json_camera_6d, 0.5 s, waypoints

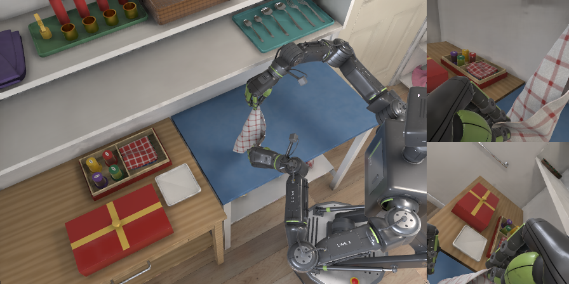R 154 -133 1290, -14 61 78, -87 30 -40, 0, tips 14 40 125, 22 49 125, 4 49 126, -13 47 122, -27 49 109. L 167 22 1388, -10 -23 97, 99 9 13, 0, tips 15 -37 126, 23 -50 126, 4 -48 126, -12 -47 122, -28 -49 109. Base. Camera 2206, -4 -54 -84
{"right": {"position": [0.154, -0.133, 1.290], "rotation": [0.478, 0.730, -0.489, -0.867, 0.302, -0.396], "gripper": 0.000, "thumb": [0.014, 0.040, 0.125], "index": [0.022, 0.049, 0.125], "middle": [0.004, 0.049, 0.126], "ring": [-0.013, 0.047, 0.122], "little": [-0.027, 0.049, 0.109]}, "left": {"position": [0.167, 0.022, 1.388], "rotation": [0.113, -0.970, -0.217, 0.988, 0.087, 0.126], "gripper": 0.000, "thumb": [0.015, -0.037, 0.126], "index": [0.023, -0.050, 0.126], "middle": [0.004, -0.048, 0.126], "ring": [-0.012, -0.047, 0.122], "little": [-0.028, -0.049, 0.109]}, "base": [0.000, 0.000, 0.000]}

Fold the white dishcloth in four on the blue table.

{"right": {"position": [0.174, -0.146, 1.310], "rotation": [0.258, 0.813, -0.521, -0.947, 0.106, -0.303], "gripper": 0.000, "thumb": [0.016, 0.055, 0.120], "index": [0.021, 0.041, 0.122], "middle": [0.005, 0.045, 0.124], "ring": [-0.012, 0.047, 0.122], "little": [-0.028, 0.049, 0.109]}, "left": {"position": [0.157, 0.017, 1.360], "rotation": [0.250, -0.968, 0.019, 0.955, 0.250, 0.163], "gripper": 0.000, "thumb": [0.016, -0.054, 0.120], "index": [0.021, -0.040, 0.122], "middle": [0.005, -0.044, 0.123], "ring": [-0.012, -0.047, 0.122], "little": [-0.027, -0.049, 0.110]}, "base": [0.000, 0.000, 0.000]}
